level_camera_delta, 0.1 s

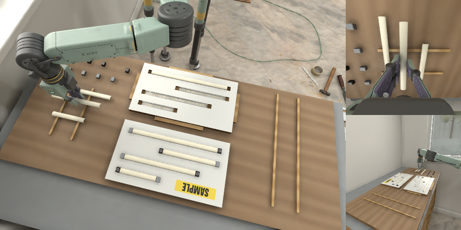R -324 665 327, 0 100 -1, -23 -1 -97, 16. Base. Camera 737, 3 93 37, 100 -3 0

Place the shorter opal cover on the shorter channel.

R547484505500500500494 B500500500
